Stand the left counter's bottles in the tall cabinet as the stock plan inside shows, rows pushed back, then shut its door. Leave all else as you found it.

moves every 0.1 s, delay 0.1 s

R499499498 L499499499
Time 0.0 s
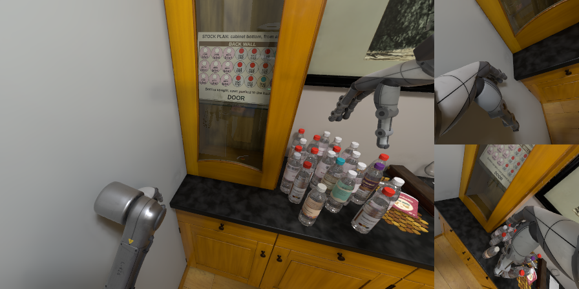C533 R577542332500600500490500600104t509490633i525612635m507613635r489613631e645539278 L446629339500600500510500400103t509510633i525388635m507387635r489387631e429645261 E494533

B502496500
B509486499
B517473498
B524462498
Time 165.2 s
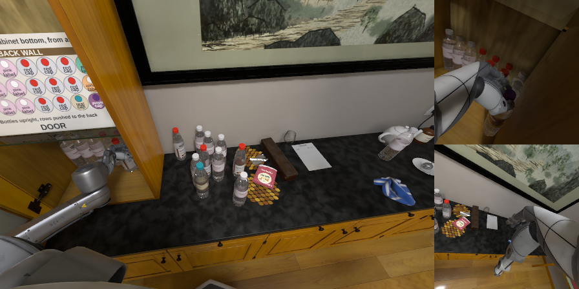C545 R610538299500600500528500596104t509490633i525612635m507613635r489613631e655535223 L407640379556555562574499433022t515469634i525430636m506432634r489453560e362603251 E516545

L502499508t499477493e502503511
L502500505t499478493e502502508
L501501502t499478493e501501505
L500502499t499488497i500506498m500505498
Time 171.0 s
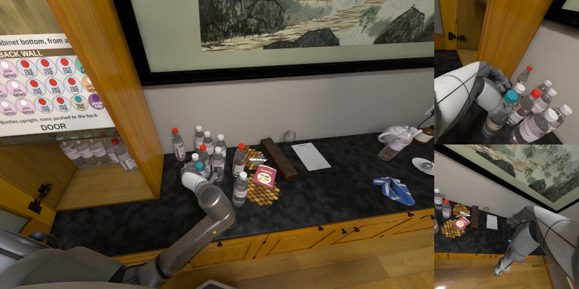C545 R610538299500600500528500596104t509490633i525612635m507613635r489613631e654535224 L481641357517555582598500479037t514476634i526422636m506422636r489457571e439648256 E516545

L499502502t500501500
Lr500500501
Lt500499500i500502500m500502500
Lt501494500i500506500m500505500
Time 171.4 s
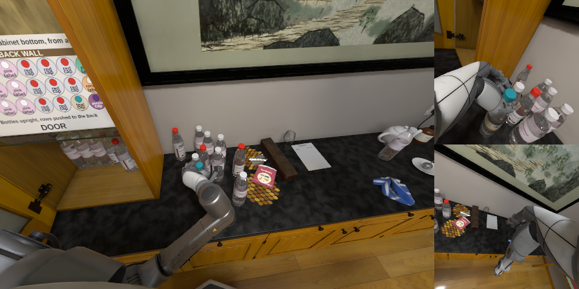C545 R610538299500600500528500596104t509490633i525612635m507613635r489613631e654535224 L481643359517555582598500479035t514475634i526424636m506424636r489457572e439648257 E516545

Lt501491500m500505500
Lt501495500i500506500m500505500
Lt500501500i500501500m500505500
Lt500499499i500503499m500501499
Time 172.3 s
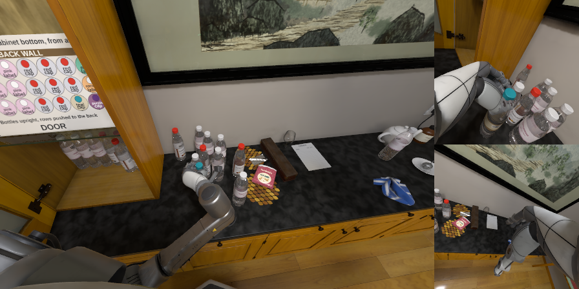C545 R610538299500600500528500596104t509490633i525612635m507613635r489613631e654535224 L481643359517555582598500479022t515469634i526429635m507431634r489457569e439648257 E516545

L498490499t502477493r500500497
L498489499t502477493r500500497
L499492499t502478493i498513496r500500497
L499494498t502477493r500499497
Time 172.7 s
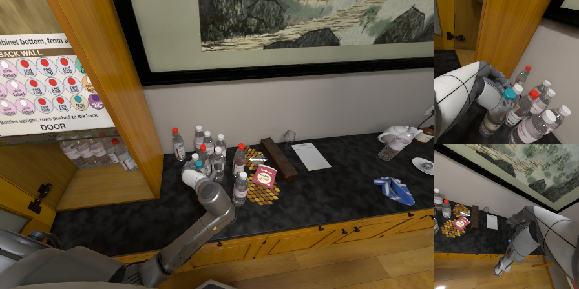C545 R610538299500600500528500596104t509490633i525612635m507613635r489613631e654535223 L481640359518555582598500479022t515469634i526429636m507431634r489457565e440647257 E516545

Lt502477493r500499497
Lt502477493
Lt502477492r500499498
Lt502477492m500508497
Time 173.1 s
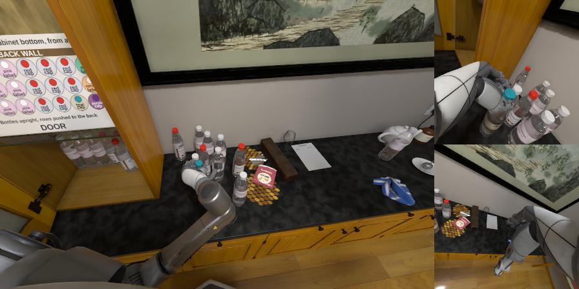C545 R610538299500600500528500596104t509490633i525612635m507613635r489613631e654535223 L481639359517555582598500479022t515469634i525429636m507431634r489456562e440648258 E516545

Lt502477492r500499499
L499499498t502477492r500498499
Lt502478493
Lt502478493
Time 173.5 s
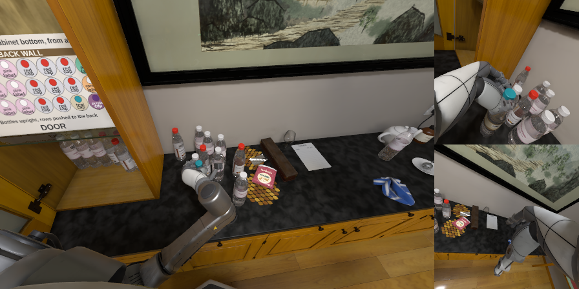C545 R610538299500600500528500596104t509490633i525612635m507613635r489613631e654535223 L481639358517555582598500479022t515468634i525429636m507431634r489454560e440648258 E516545

Lt502478493
Lt502478493i499513496
L492498496t502478493
L481498491t502478493
L468498486501501500500t502478493e471499484
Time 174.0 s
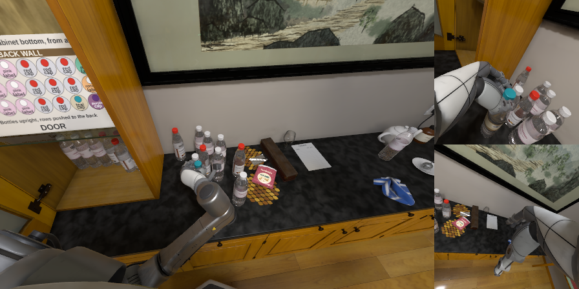C545 R610538299500600500528500596104t509490633i525612635m507613635r489613631e654535223 L479639357518555582598500479022t515468634i526429636m507431634r489453560e440648257 E516545

L456499481t502478493e460497478
L449499479t502478493e456493473
L447499479500500499500t502477492e455489469
L448498479t502477492e454485468
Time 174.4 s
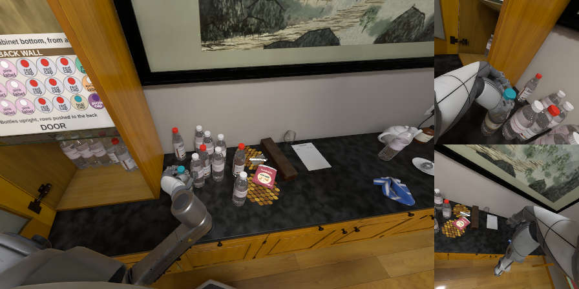C545 R610538299500600500527500596104t509490633i525612635m507613635r489613631e654535224 L461639350519554582598500478022t515469634i526429636m507431635r489453560e424646247 E516545

L447498480501500500500t502477492e454482467
L446497482501500500500t502478492e454477468
L445497485t502478493e454473470
L446496490501501500500t502478493e456470474
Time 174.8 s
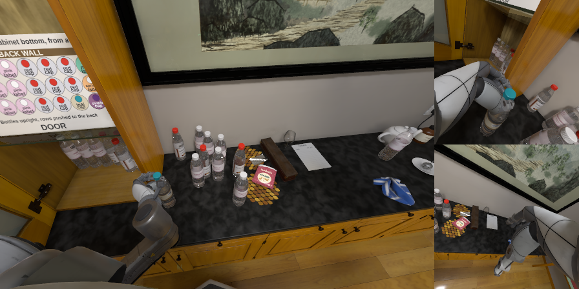C545 R610538299500600500528500596104t509490633i525612635m507613635r489613631e654535224 L438639343520554582597499477022t515468634i526429636m507431635r489453560e404638233 E516545

L449495496t502478493e459469480
L451494503500501500500t502477493e463470489
L454494510500502500500t502477493e467472496
L455494518501503500500t502477493e471475501
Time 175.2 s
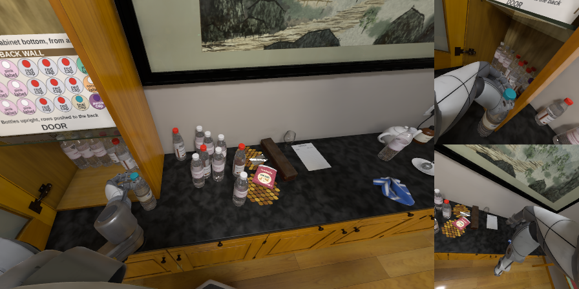C545 R610538299500600500528500596104t509490633i525612635m507613635r489613631e655535224 L417638343523554581597498474022t515469634i526429636m507431635r489453560e386624224 E516545

L454494525501504500500t502477492m499508497e481483503
L455495529501505500500t502477492
L458495530501506500500t502477492
L467495530500505500500t502477492e479482521
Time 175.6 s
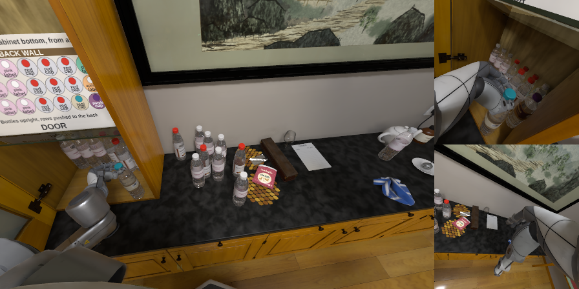C545 R610538299500600500528500596104t509490633i525612635m507613635r489613631e654535224 L399636354529553580594498467022t515468634i526429636m507431635r489453560e375615225 E516545

L479497530500503500500t502478493e486490526
L491499530t502478493e494500529
L500500531501500500500t502478493e500507532
L503501528t502477493e503509530
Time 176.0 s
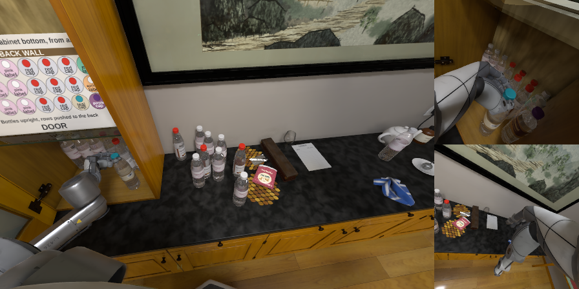C545 R610538299500600500528500596104t509490633i525612635m507613635r489613631e655535224 L391636368533553578593497462022t515468634i526429636m507431635r489453560e369610235 E516545

L503500523t502477493e504507525
L503501517t502477493e504505520
L502500513t502477493e503504516
L501499510t502477493e502503513
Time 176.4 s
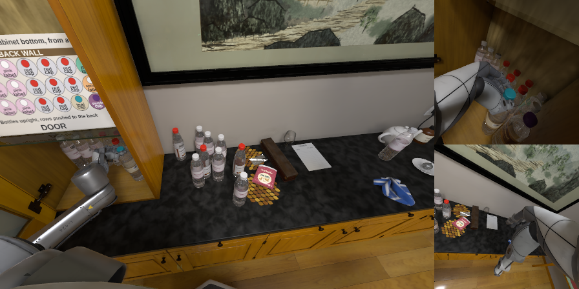C545 R610538299500600500528500596104t509490633i525612635m507613635r489613631e655535223 L392637378533552578593497462022t515468634i526429636m507431635r489453560e370613245 E516545

L502499508t502477493e502503511
L501500505t502477492e502502508
L501501502t502477492m500508498e501502504
L501502499t501488497i499507498m500504499
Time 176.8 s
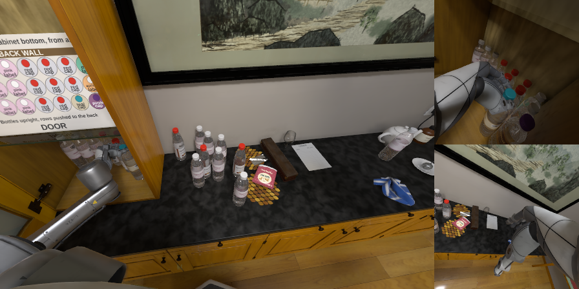C545 R610538299500600500528500596104t509490633i525612635m507613635r489613631e655535223 L393638381533552578593497462022t515468634i526429636m507431635r489453560e371614249 E516545

L500501498t500501500i500501500m500501500
Li500499500m500500499
Lm500499500
Lt500499500i500499500m500498500
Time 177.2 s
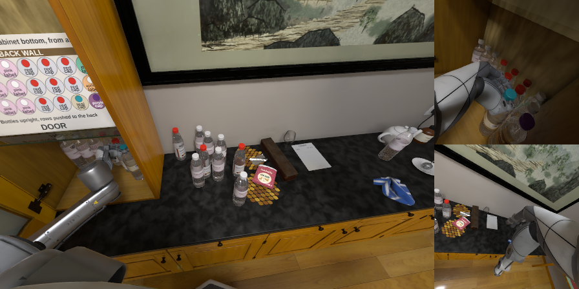C545 R610538299500600500528500596104t509490633i525612635m507613635r489613631e654535224 L393638382533552579593498462025t515471635i527428636m507430635r489453560e371615250 E516545

Lt500501500i500499500
Lt499505500i500495500m500495500
Lt499508499i499492499m500492500r500502505
Li499494499m500493500
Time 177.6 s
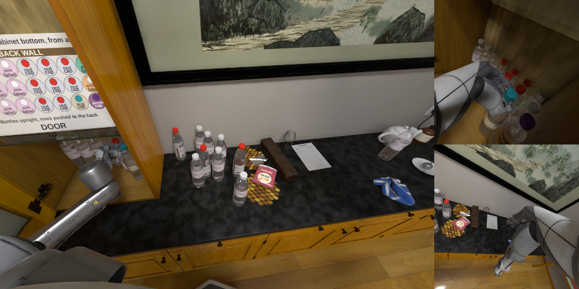C545 R610538299500600500528500596104t509490633i525612635m507613635r489613631e654535224 L393639382533552578593497462031t515473635i527425636m507427635r489453560e371615250 E516545

Lt500503499i499498499m500497500r500501506
Li500501500m500499500r500501506
Lt500499500r500501505
Lr500502504
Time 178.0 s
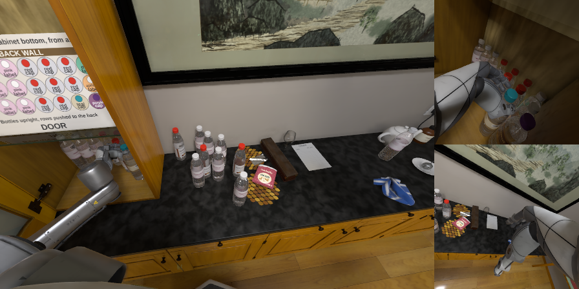C545 R610538299500600500528500596104t509490633i525612635m507613635r489613631e654535224 L393639382533552578593497462040t514478633i526421635m507421635r489455568e371615250 E516545

hold
hold
Lr500500501
hold
L501499499
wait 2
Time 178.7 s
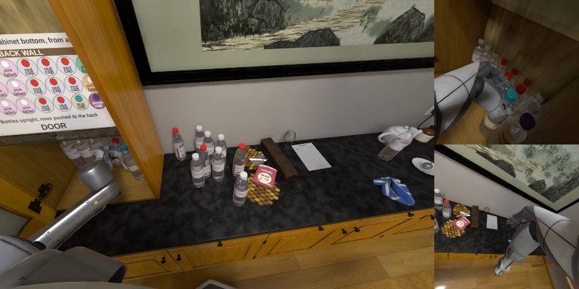C545 R610538299500600500528500596104t509490633i525612635m507613635r489613631e654535224 L393639382533552579593497462040t514477634i526421635m507421635r489457571e371615250 E516545

hold
L499496488
L499494476500499501500
L506495464500498501500e500498473
L516497458500496500500e506503470
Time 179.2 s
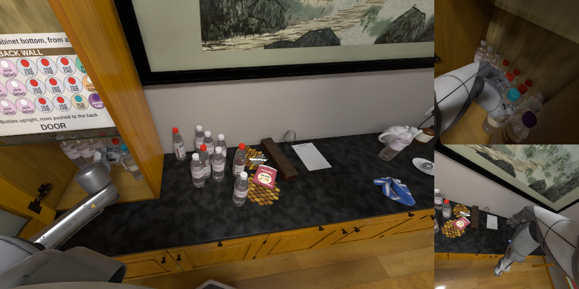C545 R610538299500600500528500596104t509490633i525612635m507613635r489613631e654535223 L393638377532553579593498463040t514477634i526421635m507421635r489457571e371614245 E516545

L527499455500495500500e515512470
L534501456500495500500e522518472
L540502460500495500500e527522477
L544502464500495500500e532524482
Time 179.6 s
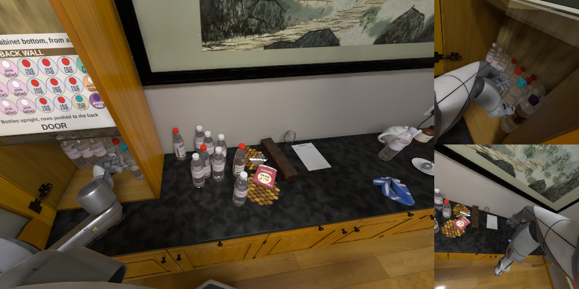C545 R610538299500600500528500596104t509490633i525612635m507613635r489613631e655535224 L403637359527553580595499469040t514477634i526421635m507421635r489457571e376618233 E516545

L547501470500495500500e537527491
L550500477500495500500e541530500
L552499487500496500500e544531511
L553498496500497500500e547531520
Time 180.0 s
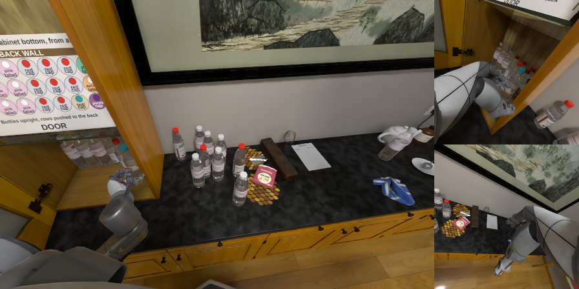C545 R610538299500600500528500596104t509490633i525612635m507613635r489613631e654535224 L422638346519553582597499478040t514477634i526421635m507421635r489457571e392630228 E516545

L554498505499497500500e550529529
L555496512499497500500e553526535
L555495517500498500500e553522538
L553495519500498500500e552517539
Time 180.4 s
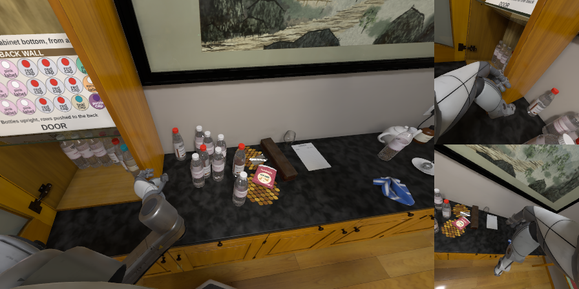C545 R610538299500600500528500596104t509490633i525612635m507613635r489613631e654535224 L445637347514554583599500483040t514477634i526421635m507421635r489457571e413642238 E516545

L551495520500498500500e551512539
L549494520500499499500e549506536
L541495517500499499500e541502530
L530496513e530500522
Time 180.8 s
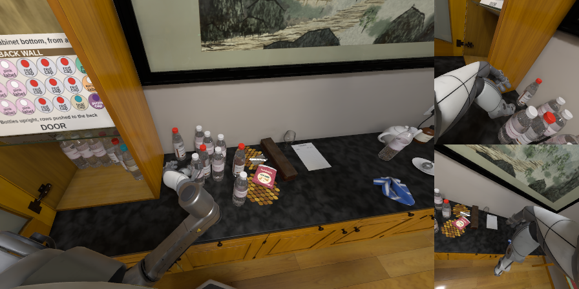C545 R610538299500600500528500596104t509490633i525612635m507613635r489613631e654535224 L467635355511554583599500487040t514477634i526421635m507421635r489457571e434647254 E516545

L516498507e517499513
hold
L498499499500500500500
hold
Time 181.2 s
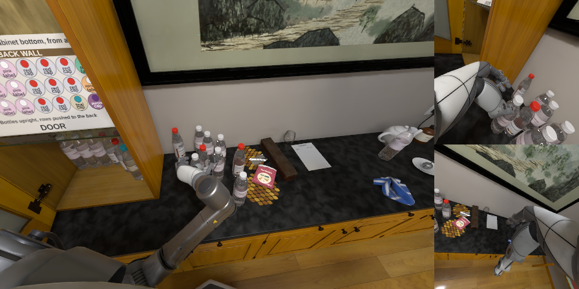C545 R610538299500600500528500596104t509490633i525612635m507613635r489613631e653534224 L475634359511554583599500488040t514477634i526421635m507421635r489457571e442647260 E516545

L499501501
L499508510
L498515520
L497519526
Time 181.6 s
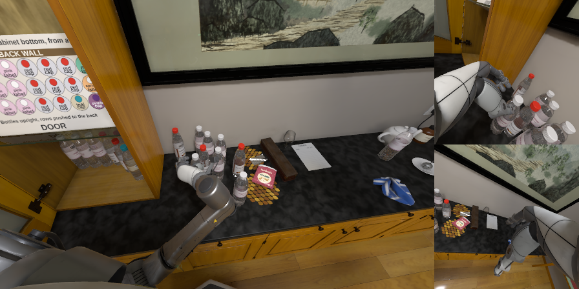C545 R610538299500600500528500596104t509490633i525612635m507613635r489613631e654535224 L476635361510554583599500488040t514477634i526421635m507421635r489457571e442647261 E516545

L497520526i500502500m500501500e497498516
L497516521t500499500i500501500
L498510513t500492499i499504499m500504499r500500498
L499504505t500498500i500501500m500502500r499500500
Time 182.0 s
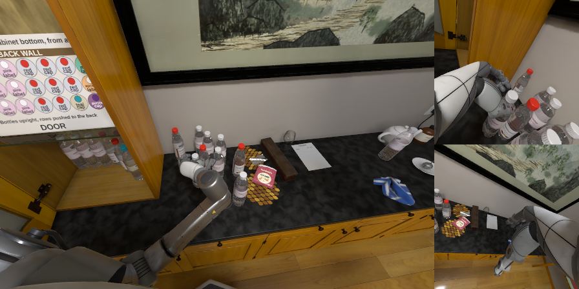C545 R610538299500600500528500596104t509490633i525612635m507613635r489613631e654534223 L475643372510554583599500488039t514477634i526423635m507422635r489457571e442646266 E516545

Lt500495500i500503500m500502500r500500499
Lt500489498i499506499m500506499r500499498
Lt500501500i500500501m500501500r500500501
Lt499503501i500502501m500503501
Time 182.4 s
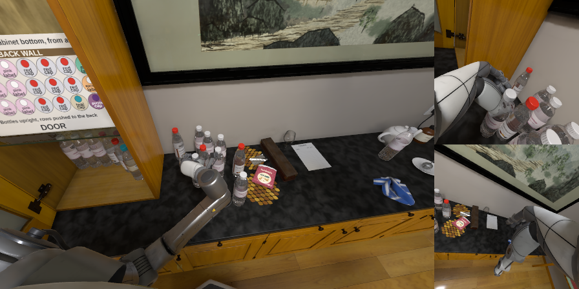C545 R610538299500600500528500596104t509490633i525612635m507613635r489613631e654534224 L475645373510554583599500488029t515471633i525426635m507425635r489456570e442646267 E516545

Li500498500m500503501
hold
Lt500501500m500505500
Lt500498500i501500500m499500500
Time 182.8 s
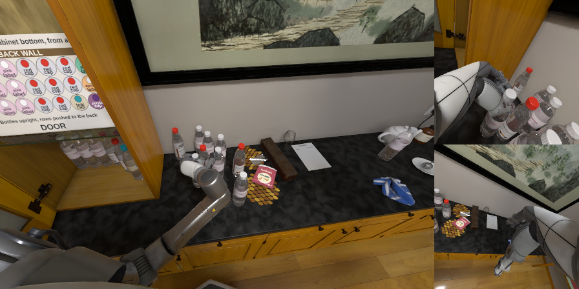C545 R610538299500600500528500596104t509490633i525612635m507613635r489613631e654534224 L475645373510554583599500488030t514474634i525426635m507430635r489457572e442646267 E516545

Lt501489498i500505500m500503499r500500498
Lt502481496i499509499m500507497r500500497
Lt502477493i498511497m500510496
Lt502480493r500500497
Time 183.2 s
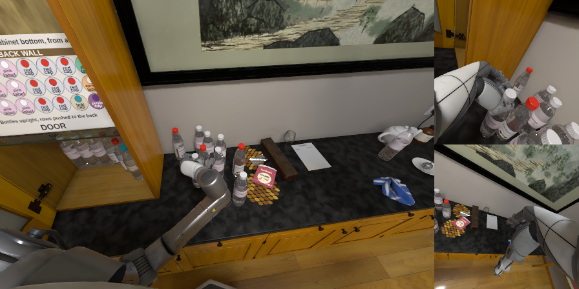C545 R610538299500600500528500596104t509490633i525612635m507613635r489613631e654535224 L475645373510554583599500488024t515469634i525428635m507431635r489457570e442646267 E516545

Lt502479493i499511497m499511495r500500497
L498497500t501480494r500500497
L498494500t501480494r500499497
L499490499t501479493m500511496r500499497
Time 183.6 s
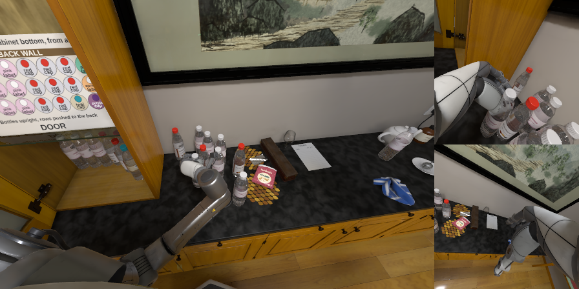C545 R610538299500600500528500596104t509490633i525612635m507613635r489613631e654534224 L475644373510554583599500488022t515469634i525428635m507432635r489457566e442646267 E516545

L499488498t501479493r500499497
Lt501479493r500499497
L499495498t501479493m499510496r500499497
Lt501479493
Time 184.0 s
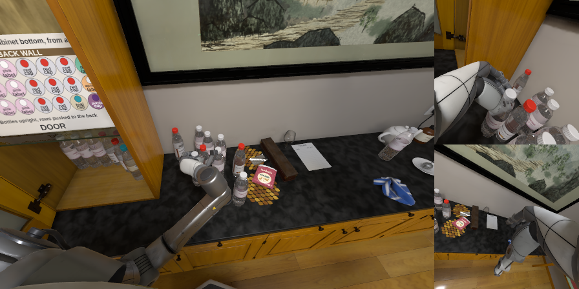C545 R610538299500600500528500596104t509490633i525612635m507613635r489613631e654534223 L475641373510554583599500488022t515469634i525429635m507432635r489455563e442646267 E516545

Lt501479493r500499498
Lt501479493r500499499
Lt501479493i499510497
L498498499t501479493
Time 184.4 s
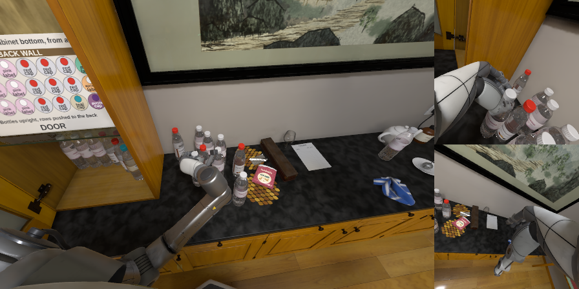C545 R610538299500600500528500596104t509490633i525612635m507613635r489613631e654534223 L475641373510554583599500488022t515469634i525429635m506432635r489454560e443646267 E516545

Lt501479493
Lt501479493
Lt501479493
Lt501479493
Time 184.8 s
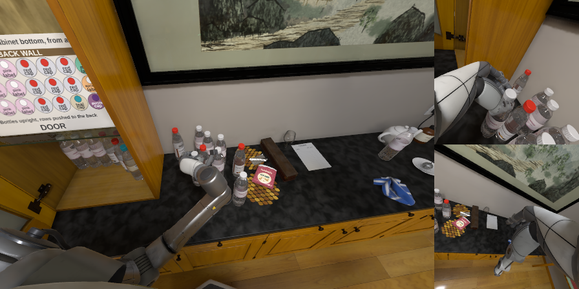C545 R610538299500600500528500596104t509490633i525612635m507613635r489613631e654534223 L475641373510554583599500488022t515469634i525429635m506432635r489454560e442646268 E516545

Lt501479493
Lt501479493
L494498494500499500500t501479493
L484498487500497500500t501479493
